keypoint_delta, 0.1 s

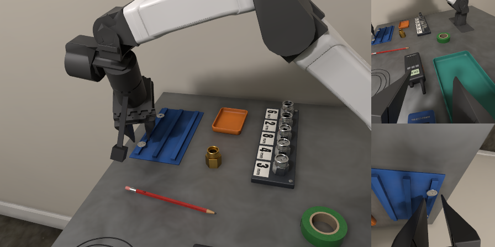R -130 400 534, -3 90 44, -100 0 -6, 28. L 2 320 90, 42 41 81, 78 30 -55, 75. Camera 427, -5 57 82, 100 9 0

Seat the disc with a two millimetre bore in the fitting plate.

R500501498500500499500500499 L500500500
